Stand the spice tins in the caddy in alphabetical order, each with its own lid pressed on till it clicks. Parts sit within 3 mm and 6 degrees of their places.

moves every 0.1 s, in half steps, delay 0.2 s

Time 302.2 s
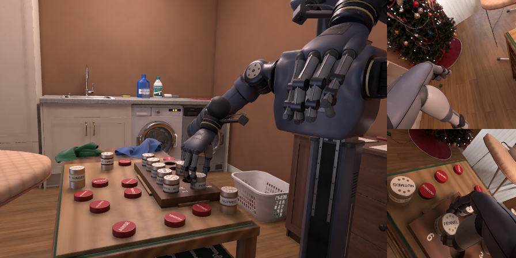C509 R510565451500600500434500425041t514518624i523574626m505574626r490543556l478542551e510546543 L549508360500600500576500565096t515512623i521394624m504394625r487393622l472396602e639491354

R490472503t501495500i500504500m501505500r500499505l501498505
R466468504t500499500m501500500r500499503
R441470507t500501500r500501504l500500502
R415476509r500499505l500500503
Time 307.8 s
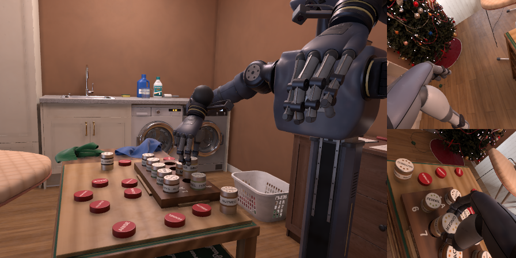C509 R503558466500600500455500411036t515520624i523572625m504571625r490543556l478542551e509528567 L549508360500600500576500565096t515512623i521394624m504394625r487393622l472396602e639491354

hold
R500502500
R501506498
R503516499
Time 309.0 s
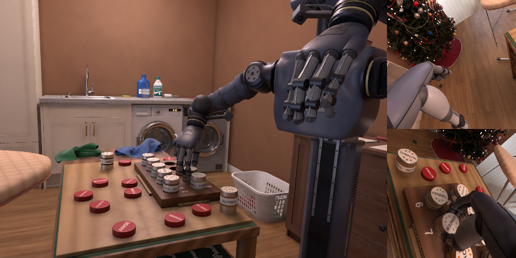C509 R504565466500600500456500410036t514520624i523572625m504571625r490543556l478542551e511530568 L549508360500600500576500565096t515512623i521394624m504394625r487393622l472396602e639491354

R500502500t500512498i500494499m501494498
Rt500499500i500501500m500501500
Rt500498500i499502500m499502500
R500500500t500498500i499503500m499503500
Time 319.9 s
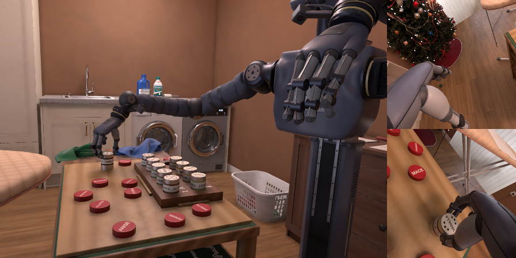C509 R426566507500600500434500425041t515518625i524573626m506573626r490540566l479539559e507526567 L549508360500600500576500565096t515512623i521394624m504394625r487393622l472396602e639491354

R502500501t503533490i498484496m499485494r500500497l500500497
R508488501t504545482i497478493m499479491l501500497
R517470500t504543483r500500497
R533456502t504543482i497476492m500478491r500500497l501501498
R550450505l501500498
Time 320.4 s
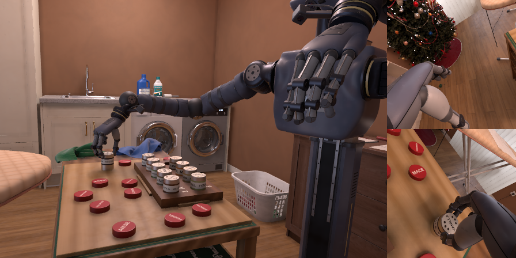C509 R427565508500600500434500425036t515521624i524572625m506572625r490540563l479539557e508525569 L549508360500600500576500565096t515512623i521394624m504394625r487393622l472396602e639491354

R566446507r500500497l500500498
R580446506r500500497l500500498e537478549
R588452505e544504537
R592458506r500501498l500501498e549526528
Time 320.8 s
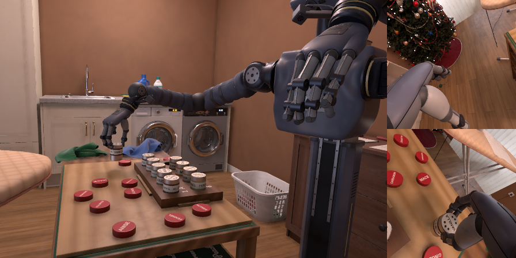C509 R436555509499600500434500425036t515521624i524572625m506572625r490540560l479539555e512519577 L549508360500600500576500565096t515512623i521394624m504394625r487393622l472396602e639491354

R591468508e550538520
R591480508
R591492508r499501499l500501499
R591504508
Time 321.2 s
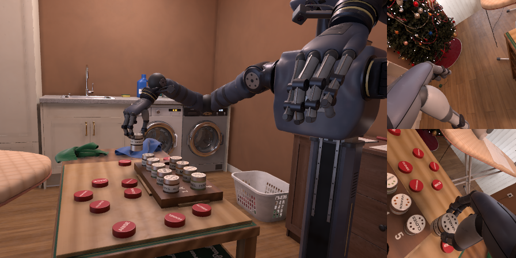C509 R455546510499600500434499425036t515521624i524572625m506572625r491541558l479540552e522523584 L549508360500600500576500565096t515512623i521394624m504394625r487393622l472396602e639491354

R583518507
R573528505r500501499l500501499
R557538503
R542544504
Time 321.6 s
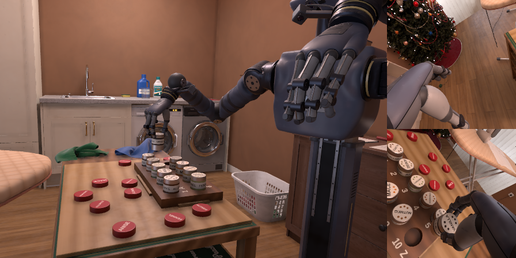C509 R474547511499600500434499425036t515521624i524572625m506572625r490541557l478541551e535533586 L549508360500600500576500565096t515512623i521394624m504394625r487393622l472396602e639491354

R523544501
R511538500501500498500
R502522501
hold
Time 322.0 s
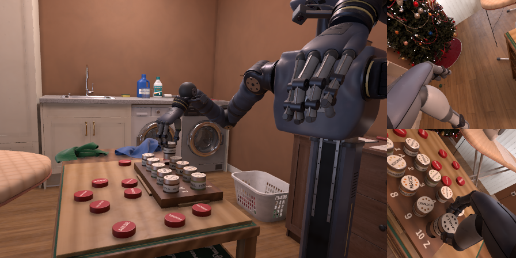C509 R484555512500600500434500425036t515521624i524572625m506572625r490542556l478542551e546539586 L549508360500600500576500565096t515512623i521394624m504394625r487393622l472396602e639491354

R500500500
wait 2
R500500500498500499500
R500504500496500499500
R500514500
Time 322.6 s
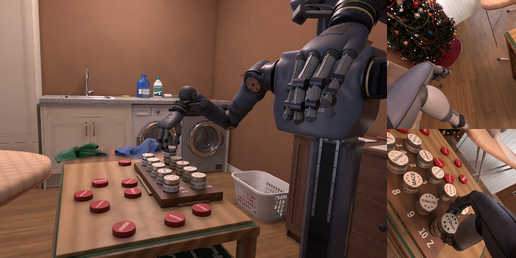C509 R484558512500600500434500425036t515521624i524572625m506572625r490542556l478542551e548540586 L549508360500600500576500565096t515512623i521394624m504394625r487393622l472396602e639491354

R500524500
R500526500
R500522500
R502514501
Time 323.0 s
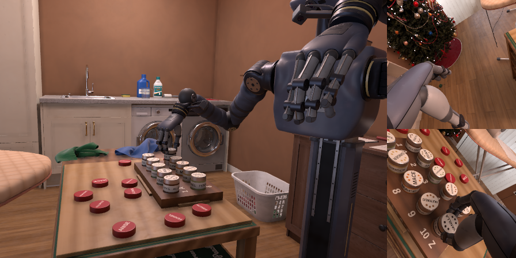C509 R484562512501600498434500425036t515521624i524572625m506572625r490542556l478542551e550541585 L549508360500600500576500565096t515512623i521394624m504394625r487393622l472396602e639491354

R502504501
hold
hold
R500500500t503534489i498482495m499483494r500501500
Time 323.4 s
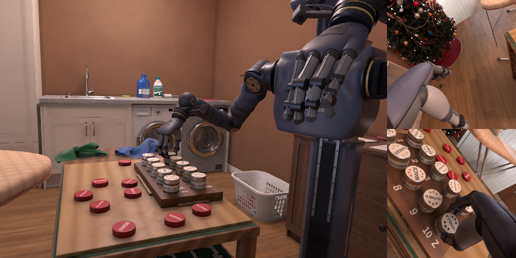C509 R484565512501600498434500425036t515521624i524572625m506572625r490542556l478542551e551542585 L549508360500600500576500565096t515512623i521394624m504394625r487393622l472396602e639491354

R500502500t501512498i499494499m500494499
Rt500499500i500501500m500501500r500499500
Rt500498500i500502500m501502500r500499500
Rt500497500i500503500m500503500
R501496503t500497500i500504500m500504500
R500484500t500489500i500511500m500511500r500500503l500498504
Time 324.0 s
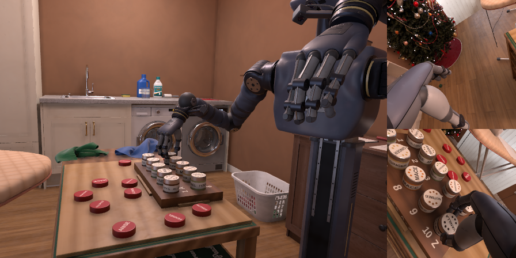C509 R484565512501600498434500425042t515517624i524575626m506575625r490542556l478542551e551542585 L549508360500600500576500565096t515512623i521394624m504394625r487393622l472396602e639491354

R498472493t500492500i500508500m500508500r500499503l500499503
R492468482t500495500r500499507l501498506
R485470466l500500503
R476478445t500501500l500500503
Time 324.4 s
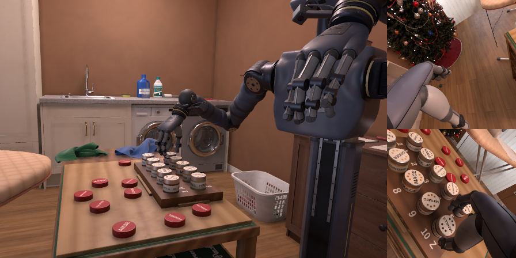C509 R484561511501600498434499425059t515509624i524583626m506583625r490541559l478541554e550541585 L549508360500600500576500565096t515512623i521394624m504394625r487393622l472396602e639491354

R469484427r500500502l500500502
R464490412r500500502
R460494405
R458500400499500502500l501500501e408490434
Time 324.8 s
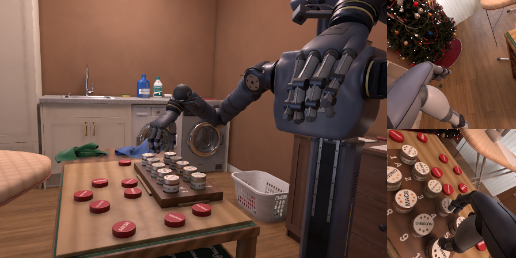C509 R477556496501600499434500425059t515510624i524584626m506584625r490541565l478540558e529535580 L549508360500600500576500565096t515512623i521394624m504394625r487393622l472396602e639491354

R456502399r500500501e424514414
R457506397l500499501e439530398
R457510397l500499501
R459516396499500502500
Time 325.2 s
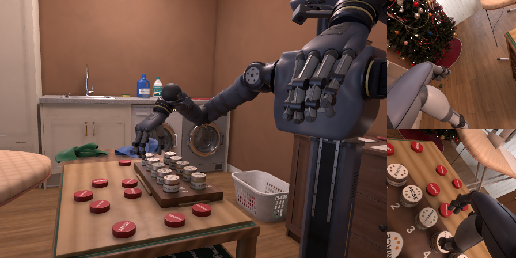C509 R469556478501600499434500425059t515510624i524584626m506584625r490541566l479540559e515535569 L549508360500600500576500565096t515512623i521394624m504394625r487393622l472396602e639491354

R459520396
R460524394
R459528396
R459532396
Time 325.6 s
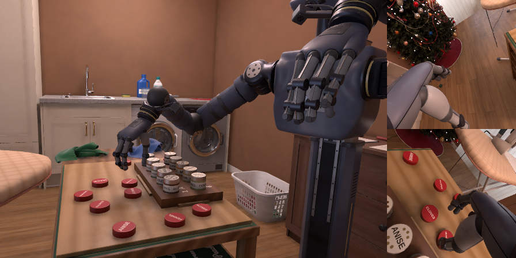C509 R460560456501600500433500425059t515510624i524584626m506584625r490541566l479539560e506541546 L549508360500600500576500565096t515512623i521394624m504394625r487393622l472396602e639491354

R461534398499500502500
R465534409
R473532422
R480528443
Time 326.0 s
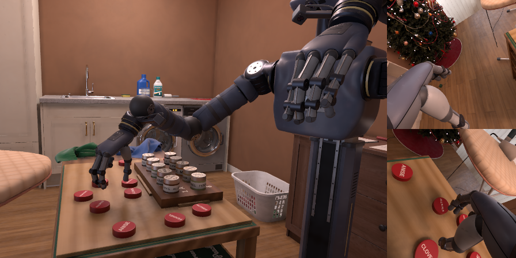C509 R451567435500600500433500426059t515510624i524584626m506584625r490541566l479539560e502542524 L549508360500600500576500565096t515512623i521394624m504394625r487393622l472396602e639491354

R488522461
R494514478
R499506491500500500500
hold
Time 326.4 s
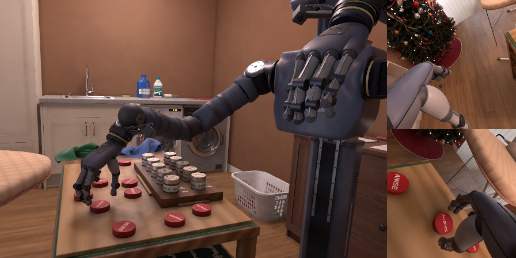C509 R447572424500600500433500425059t515510624i524584626m506584625r490541566l479539560e502540511 L549508360500600500576500565096t515512623i521394624m504394625r487393622l472396602e639491354

hold
R502510501t500504500i500496500m500496500
R499520502t500505500i500495500m500495500
R499524502m500495500
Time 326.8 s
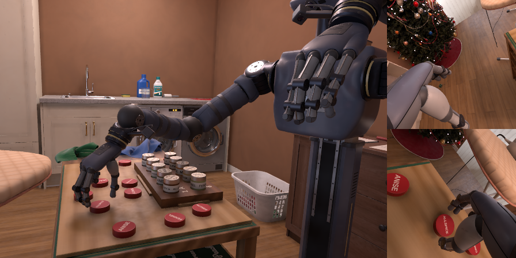C509 R447572424500600500433500425058t515510624i524584626m506584625r490541566l479539560e502540509 L549508360500600500576500565096t515512623i521394624m504394625r487393622l472396602e639491354

R500518500t500504500i500495500m500495500
R501510498t500504500i500495500m500495500
Rt500504500i500494500m500495500
Rt500501500i500499500m500499500
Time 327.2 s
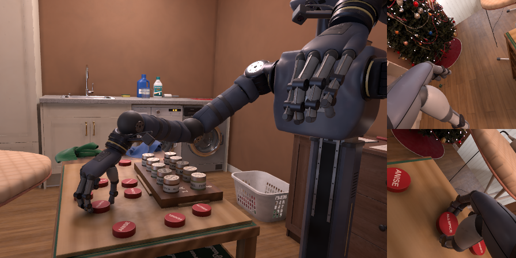C509 R447577424500600500433500425047t515515625i524577626m506577625r490541566l479539560e503542510 L549508360500600500576500565096t515512623i521394624m504394625r487393622l472396602e639491354

R501498503t501518497i499492499m500493498r500500498l500500499
R507488505t503535490i498484496m500485495r500500497l501500497
R516474508t505545484i498477494m499479492
R532462513t504542484r500500497l501501497
R546458520t505544483i497475492m499476491r500500497l501500497
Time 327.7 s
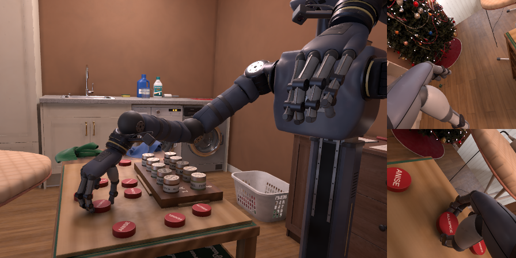C509 R447576424500600500433500425042t515518624i524575626m506575625r490541564l479539558e503542510 L549508360500600500576500565096t515512623i521394624m504394625r487393622l472396602e639491354

R563456527l500500498
R575454534i496475493r500500497l500500498
R584456538
R588458539m500478492r500501497l500501498
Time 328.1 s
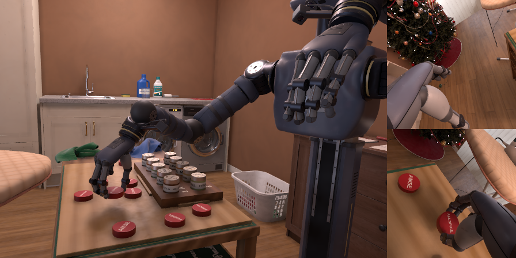C509 R456567428500600500433499425041t515518624i525574625m505574625r490540561l479539555e504543516 L549508360500600500576500565096t515512623i521394624m504394625r487393622l472396602e639491354

R588462539
R587468536
R577480533t504544482m501478492r499501498l500501499
R564494528
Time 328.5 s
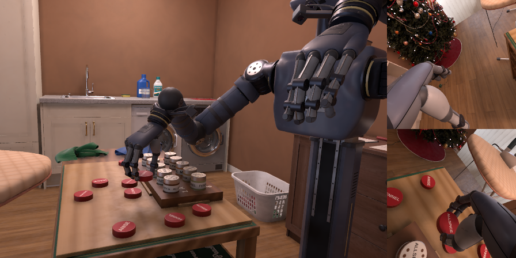C509 R475558436499600500433499426041t515518624i524574625m505574625r491541558l479540553e506546525 L549508360500600500576500565096t515512623i521394624m504394625r487393622l472396602e639491354

R548508521
R533516515
R517512507
hold
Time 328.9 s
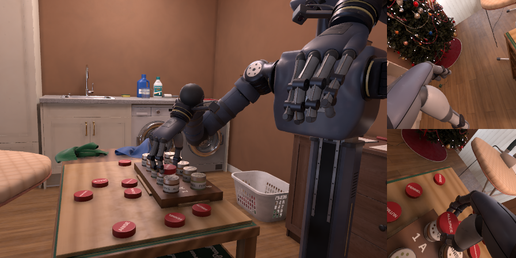C509 R489556442500600500433499426041t515518624i524574625m506574625r490542556l478541552e509549530 L549508360500600500576500565096t515512623i521394624m504394625r487393622l472396602e639491354

R500500500
R500500500
hold
R499506502498500499500
R497512501494500498500
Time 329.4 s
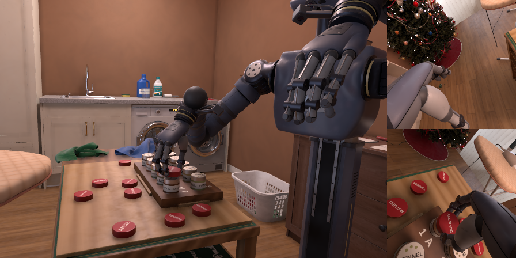C509 R491558443500600500433500425041t515518624i524574625m506574625r490542556l478541552e510550531 L549508360500600500576500565096t515512623i521394624m504394625r487393622l472396602e639491354

R497522501
R500526500
R502518501t503544483r500501499l500501499
hold
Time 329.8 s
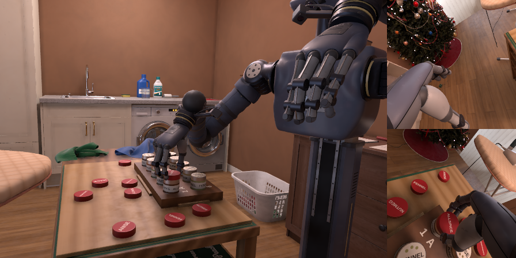C509 R490562443501600498433499425041t515518624i524574625m506574625r490542556l478541552e512551533 L549508360500600500576500565096t515512623i521394624m504394625r487393622l472396602e639491354

hold
hold
R500500500t502524495i499487498m500488497
R500502500t501500500i500499500m500499500
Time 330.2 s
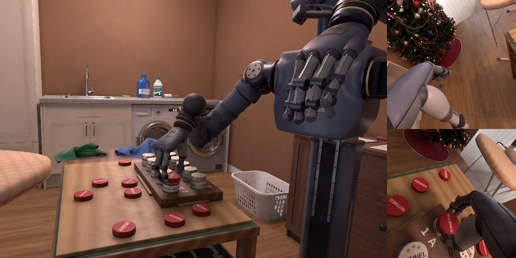C509 R491563443501600498433499425041t514518624i524574625m506574625r490543556l478542551e513551534 L549508360500600500576500565096t515512623i521394624m504394625r487393622l472396602e639491354

Rt500499500i500501500m500501500
Rt500498500i499503500m500503500
Rt500498500i499504500m500503500
R501496503t500492500i500508500m500507500r500499502l500499502
R500484500t501492500i500508500m500508500r500499504
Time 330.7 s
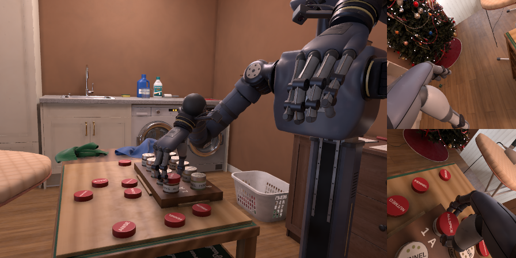C509 R491563443501600498433499425046t514515624i524577626m506576626r490543556l478542551e513551534 L549508360500600500576500565096t515512623i521394624m504394625r487393622l472396602e639491354

R498472495t501496500i500503500m501504500r500497505l501498505
R492470482499498502500r500499506l501497504
R484474466t500502500l501499505
R474482447502496501500r500500504l500500504
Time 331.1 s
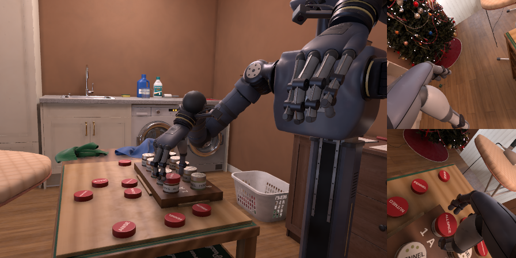C509 R490559442501600497433499425060t515508624i524584626m506584626r490540560l478540554e511550531 L549508360500600500576500565096t515512623i521394624m504394625r487393622l472396602e639491354

R468490429r500500502
R460502415502496501500r500500502
R456514405502494501500
R455524403500494500500r500500501
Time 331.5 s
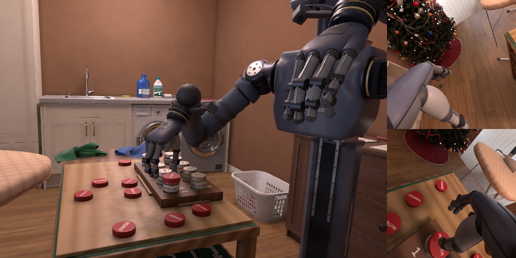C509 R484556430501600498435499424058t515510624i524583626m507583626r490540565l478539559e507547517 L549508360500600500576500565096t515512623i521394624m504394625r487393622l472396602e639491354

R455530403499496502500
R457534412499496502500
R464536423499496502500
R472538441499496502500
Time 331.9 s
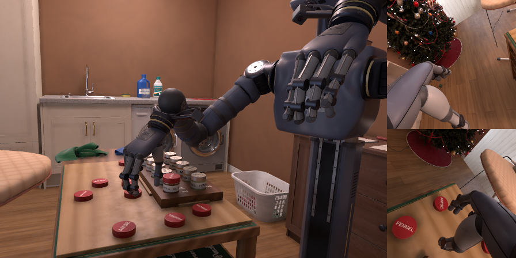C509 R475562409501600500439500421058t515510624i524583626m507583626r490540566l478540559e507542499 L549508360500600500576500565096t515512623i521394624m504394625r487393622l472396602e639491354

R480538458
R488534476
R494526489
R499516497
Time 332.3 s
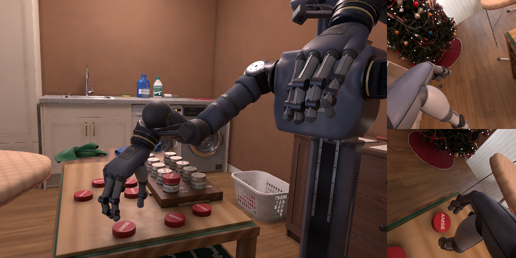C509 R470569399501600501440501420058t515510624i524583626m507583626r490540566l478540559e508540492 L549508360500600500576500565096t515512623i521394624m504394625r487393622l472396602e639491354

R500506500
hold
hold
R499510502t500505500i500496500m500495500
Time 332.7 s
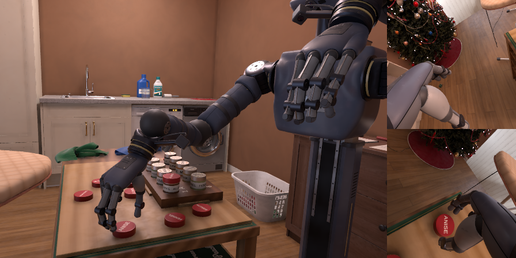C509 R469572397500600500440500420058t515510624i524583626m507583626r490540566l478540559e509540491 L549508360500600500576500565096t515512623i521394624m504394625r487393622l472396602e639491354

R499520502
R499524502i500496500m500494500
R500518500t500504500i500495500m500494500
R501510498t500504500i500495500m500494500
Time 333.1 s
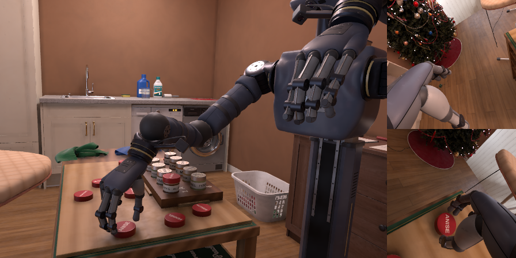C509 R469575397500600500440500420050t515514625i524580626m507579626r490540566l478540559e509541491 L549508360500600500576500565096t515512623i521394624m504394625r487393622l472396602e639491354

Rt500499500i500494500m500499500
Rt500501500i500499500m500499500
R499498502t501518497i499492498m500491497r500500499l501500499
R501488509t503536490i499485496m499483494r500500497l501500497
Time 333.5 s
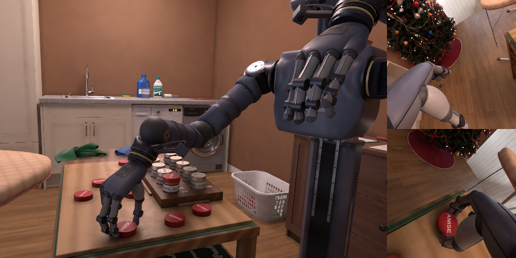C509 R469577397500600500440500420046t515514625i524575626m506575626r490540566l478540559e510542491 L549508360500600500576500565096t515512623i521394624m504394625r487393622l472396602e639491354

R505474519t505546483i498478493m499478491
R509462536t504544484i498478494r500500497
R514456553t504544483i497476493m499477491r500500497l500500498e483504549
R518454574l501501498
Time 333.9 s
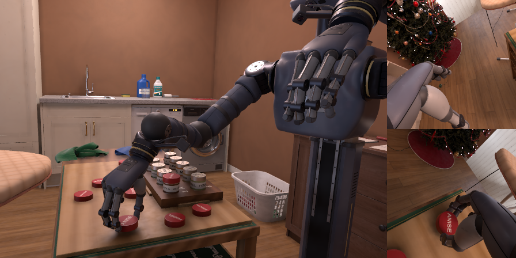C509 R469573400500600500440500420041t515518624i524575625m506574625r490540563l479540557e509542493 L549508360500600500576500565096t515512623i521394624m504394625r487393622l472396602e639491354

R521454588r500500497l501501498
R525456596r500501497l500501498
R528458599
R527464601r500501498l500500498
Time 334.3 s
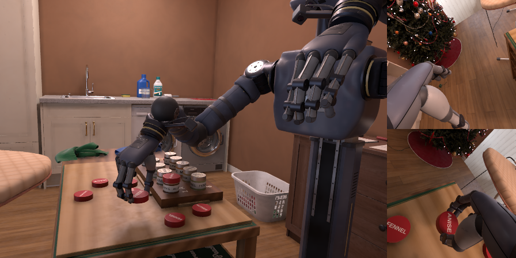C509 R474562418499600499440499420041t515518624i523575625m505574625r490540559l479541554e506545511 L549508360500600500576500565096t515512623i521394624m504394625r487393622l472396602e639491354

R526470603
R525482600r500501498l500501498
R524492598
R523502589
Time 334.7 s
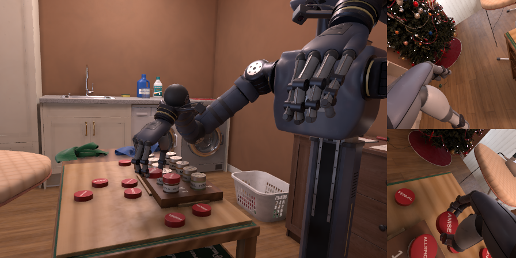C509 R479556437499600499440499420041t515518624i523575625m505573625r490541557l479541552e505545525 L549508360500600500576500565096t515512623i521394624m504394625r487393622l472396602e639491354

R520510575m500477492r499501499
R515516555
R509516536
R504510517
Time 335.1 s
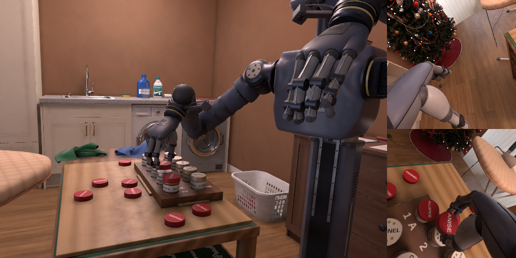C509 R484557455500600499440499420041t515518624i523575625m505573625r490542556l478542551e509545544 L549508360500600500576500565096t515512623i521394624m504394625r487393622l472396602e639491354

R500504504
hold
hold
hold
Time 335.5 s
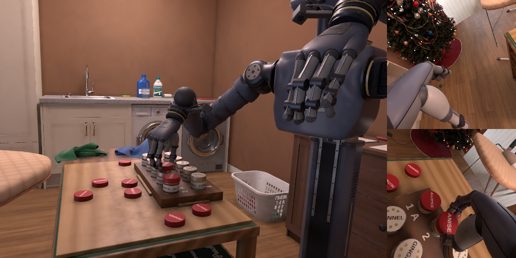C509 R484559458500600500440500420041t515518624i523575625m505573625r490542556l478542551e511544550 L549508360500600500576500565096t515512623i521394624m504394625r487393622l472396602e639491354

Rt503544483r500501500
R500500500501500503500
R499502502502500505500
R499506502500500504500
R497512501
R497516501
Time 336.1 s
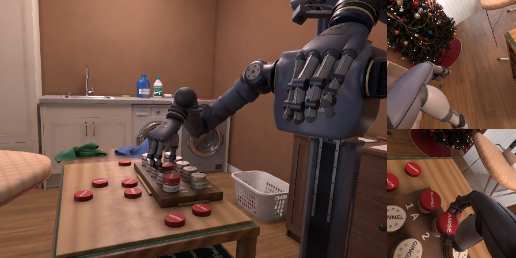C509 R484559458498600501440499420041t515518624i523575625m505574625r490543556l478542551e511544550 L549508360500600500576500565096t515512623i521394624m504394625r487393622l472396602e639491354

R500516500
R502512501
hold
hold
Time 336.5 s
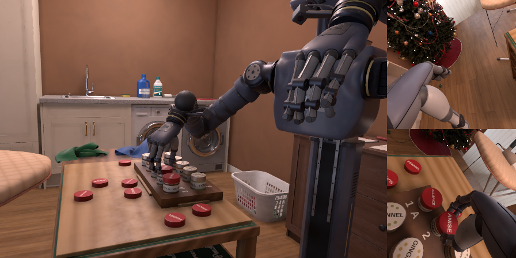C509 R484563458497600500440499420041t514518624i523575625m505574625r490543556l478542551e512545551 L549508360500600500576500565096t515512623i521394624m504394625r487393622l472396602e639491354

hold
R500500500t501524495i499488498m500488497
Rt501500500i500499500m500499500
Rt500499500i500501500m500501500
R500502500t500498500i500503500m500503500
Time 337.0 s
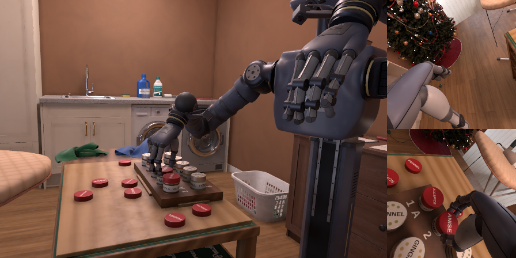C509 R484563458497600500440499420041t514518624i523575625m505574626r490543556l478542551e512545551 L549508360500600500576500565096t515512623i521394624m504394625r487393622l472396602e639491354

Rt500498500i500504500m500503500
R499498502500498500500t500493500i500508500m500507500r500499502l500499501
R491486505500496500500i500508500m500507500r500500504l501497503
R479474509500490500500t500496500i500503500r500499504l500499504
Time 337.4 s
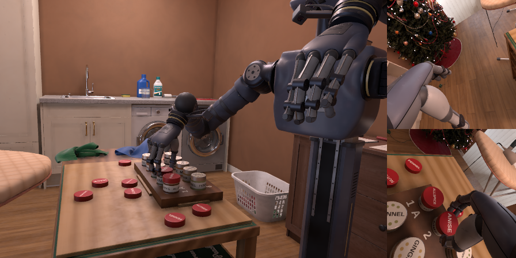C509 R484563458497600500440499420048t515514625i523578625m505577626r490543556l478542551e512545551 L549508360500600500576500565096t515512623i521394624m504394625r487393622l472396602e639491354

R457472515500482500500m501502500r500498506l500499503
R438476521501474498500t500501500r500498505l500501504
R426488524501468498500r500500503l501499504
R423502526499466497500r500500502l501499504
